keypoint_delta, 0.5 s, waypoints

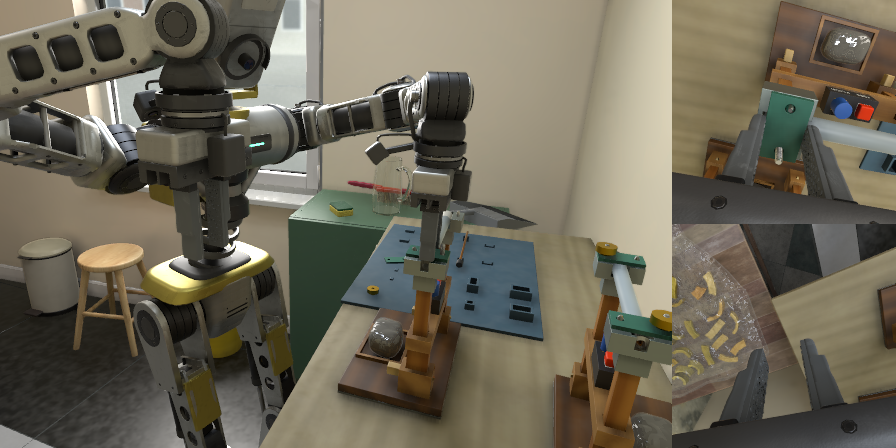R -133 191 463, 0 100 0, 44 0 90, 29. L 140 262 630, 0 100 0, 34 0 94, 32. Base. Camera 532, 1 34 94, 100 -2 0

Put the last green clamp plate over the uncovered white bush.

R500500500 L500482500505500514495500486
